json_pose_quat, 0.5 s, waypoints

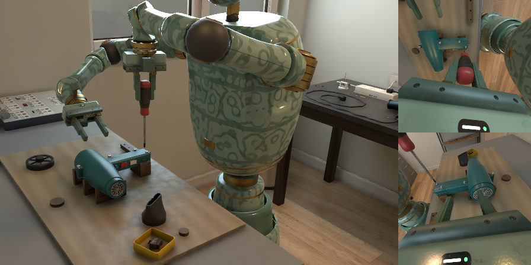R 473 -155 119, -2 91 -42, 100 2 1, 56. L 368 -39 255, 1 0 -100, -96 28 -1, 29. Base. Camera 913 911 586, -57 -73 -37, -80 60 4
{"right": {"position": [0.473, -0.155, 0.119], "rotation": [0.381, -0.588, -0.605, -0.378], "gripper": 0.056}, "left": {"position": [0.368, -0.039, 0.255], "rotation": [0.007, -0.601, 0.799, -0.002], "gripper": 0.029}, "base": [0.000, 0.000, 0.000]}

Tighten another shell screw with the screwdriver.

{"left": {"position": [0.380, -0.050, 0.260], "rotation": [0.001, -0.935, 0.353, -0.004], "gripper": 0.001}}
